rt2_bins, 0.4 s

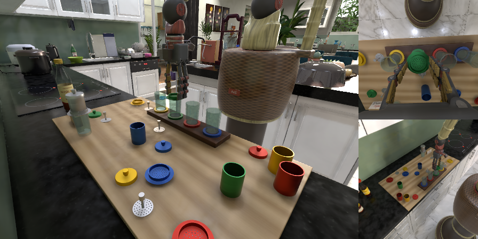R 509 -85 141, 0 0 -100, -3 100 0, 65. Camera 952 423 341, -61 -66 -43, -74 67 1

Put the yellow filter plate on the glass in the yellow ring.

0 129 119 141 128 129 128 119
